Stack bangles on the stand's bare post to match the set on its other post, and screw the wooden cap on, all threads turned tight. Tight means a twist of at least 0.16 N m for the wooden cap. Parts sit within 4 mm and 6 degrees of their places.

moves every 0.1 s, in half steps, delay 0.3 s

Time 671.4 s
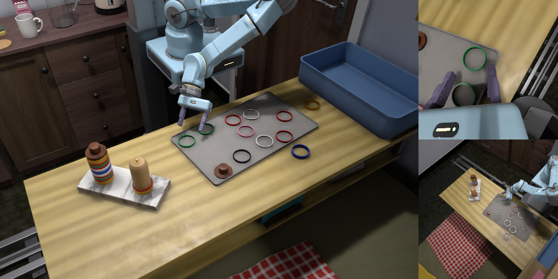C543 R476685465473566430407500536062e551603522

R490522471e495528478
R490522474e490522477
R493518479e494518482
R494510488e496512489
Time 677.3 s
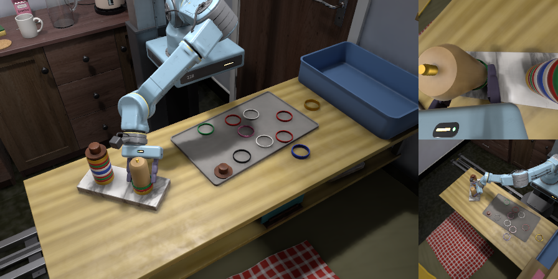C543 R447683404495566425400500507054e503607485

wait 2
R497494508
R496486517500498500500
R500474536500492500500
R507464549500488500500
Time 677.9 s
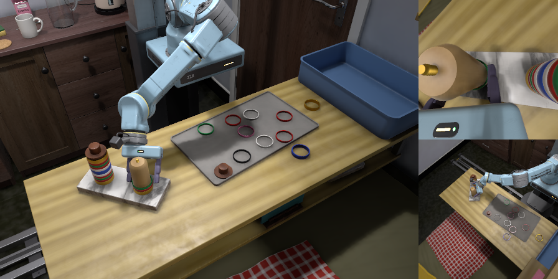C543 R447683404495566425400500507062e503607485

R522464556500486500500
R540474555500482500500
R564488551500478500500
R582500545500476500500e542478528
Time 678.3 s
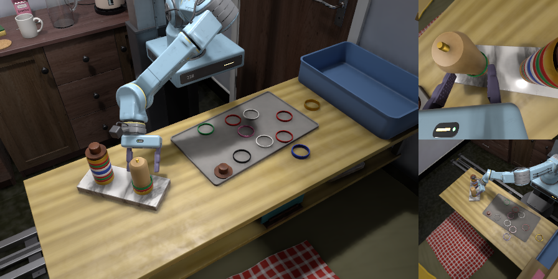C543 R447678411498566425400500502062e504600488

R594506542500476500500e549484529
R594506542500476500500e545482531
R596506543500474500500e541482532
R596508543500472500500e539484531
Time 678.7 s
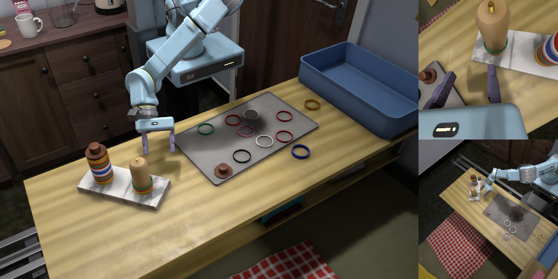C543 R459674422510566425401500487062e510592494

R599508543500472500500e538486533
R596508543501474498500e538486533
R596508543501472498500
R594506542500472500500
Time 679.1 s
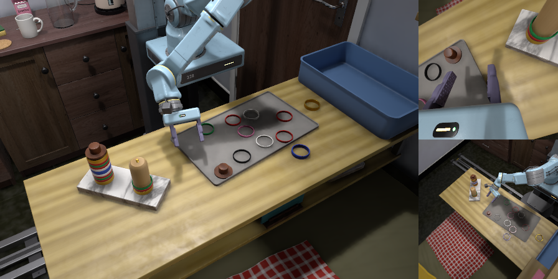C543 R480676432524565428405500468062e519588501

R596506543500474500500
R596506543500476500500
R596506543500476500500e539494541
R597506545500476500500e540498542
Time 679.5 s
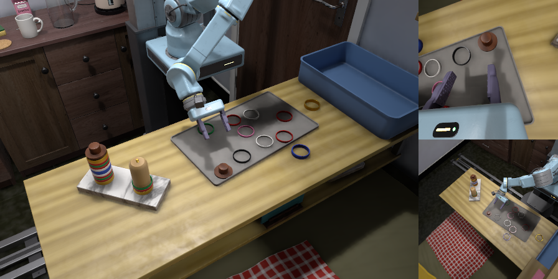C543 R501677442539565435414500449062e527586508

R596508546500476500500e539498544
R595508545500478500500e536498544
R588508540500480500500e534500540
R582510532500484500500e531504535
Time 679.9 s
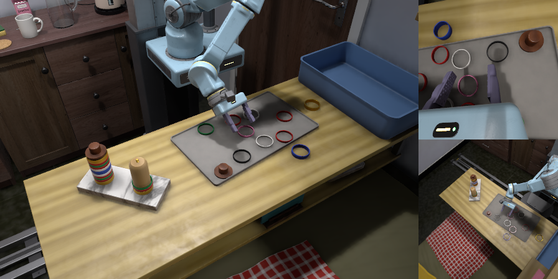C543 R522679452550565443425500434062e536584517

R564518513501490498500e529516521
R547524496e522526507
R529522490500498500500e516522500
R513514493e508514499
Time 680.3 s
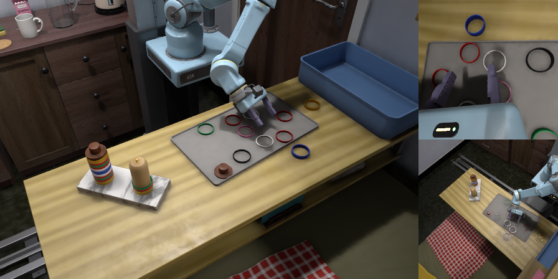C543 R542681460557565451435500424062e544584526

R505504494
R502504497
hold
hold
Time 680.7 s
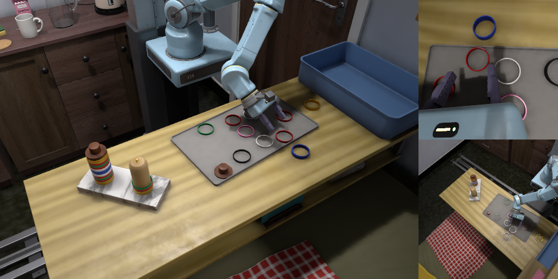C543 R549685459558565452437500422062e547589527

hold
R505508494
R513516487
R518524481
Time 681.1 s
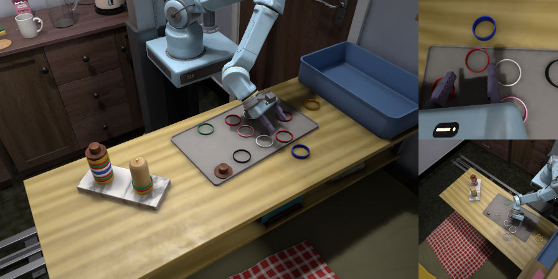C543 R549685459559565452437500422062e547589527

R518524481
R518522484
R516518487
R509512492
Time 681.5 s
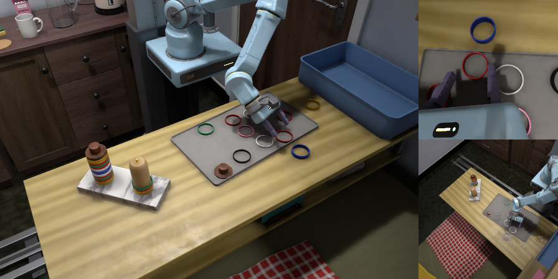C543 R552689456559565452437500422062e549593526

hold
R501500498
R501500498500500500490
hold
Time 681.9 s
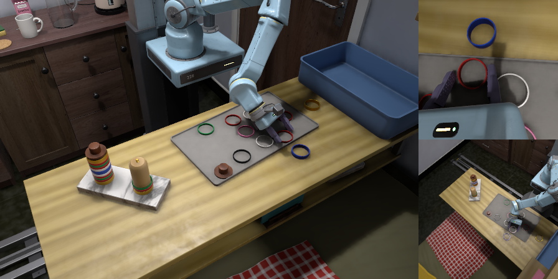C543 R555692453559566452437500422062e550597524

R500500500
R500500500500500500495
hold
hold
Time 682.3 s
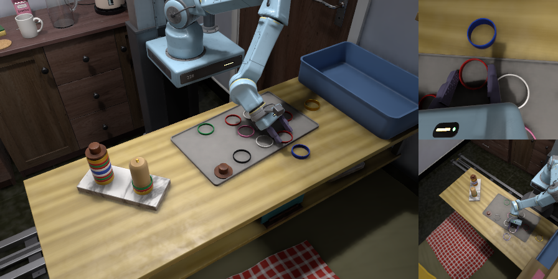C543 R555692453559566452437500422055e550597524

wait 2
R500488500
R499472502500502500500
R491458498500504500500
R481454492500508500500
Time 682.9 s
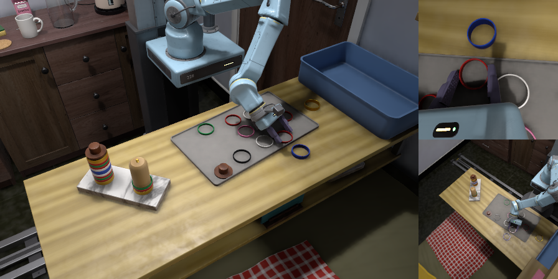C543 R555691453559566452437500422054e550596524

R458462479500510500500
R435472469500512500500e475482480
R416478461500516500500
R407476456500520500500
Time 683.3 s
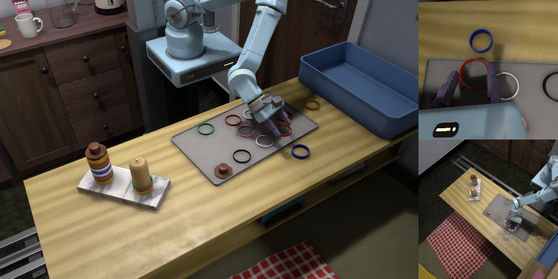C543 R552683452557565450434500425054e547590526

R401474454500522500500
R399474453500522500500
R401474454500522500500e461492466
R400474456500524500500e462494470
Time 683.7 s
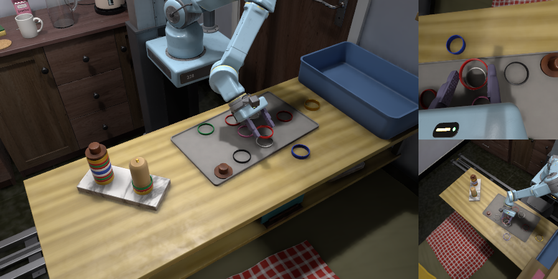C543 R533678443550565443425500434054e540586520

R401474457500524500500e461494472
R402474455500524500500
R401474454500524500500
R404474457499524502500
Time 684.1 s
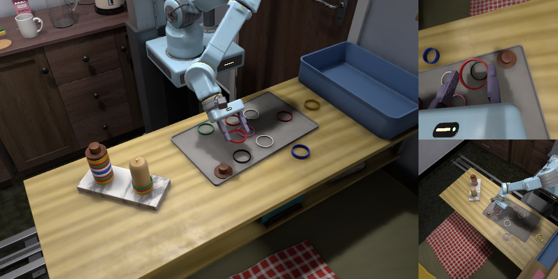C543 R509672432538565435413500450054e529584511

R401474457499524502500
R401474457500524500500e460504470
R401474457500524500500e460508470
R402474455500522500500e457508471
